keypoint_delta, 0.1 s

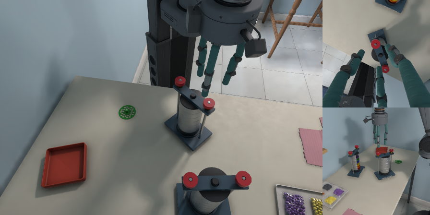R 113 363 343, 0 100 0, -45 0 -89, 61. Base. Camera 657, -2 81 59, 100 2 0

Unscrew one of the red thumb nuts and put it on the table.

R503507497514500471484500533 B500500500
